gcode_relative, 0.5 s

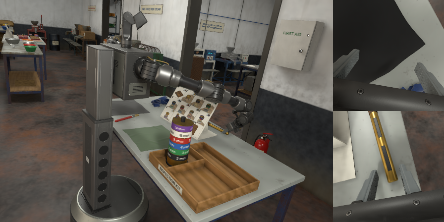R 639 -413 25, 13 64 -76, 99 -9 9, 42. L 320 380 123, 0 -1 -100, 87 50 -1, 110. Base. Camera -649 -1288 654, 60 72 -34, 79 -60 12

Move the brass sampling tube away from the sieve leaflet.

T1 G91 G1 X1.7 Y4.8 Z-3.7 A0.0 B0.1 C0.1 S1.9
